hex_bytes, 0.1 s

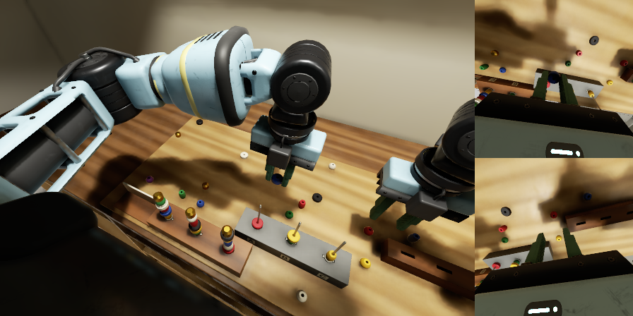R 284 358 177, 0 100 0, 89 0 -46, 35. L 82 329 252, 0 100 1, 89 0 -45, 23. Base. Camera 1267, 0 74 68, 100 0 0

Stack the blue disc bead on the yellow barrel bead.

8678F586A800800800AD678290E7B4800800800DAC800800800
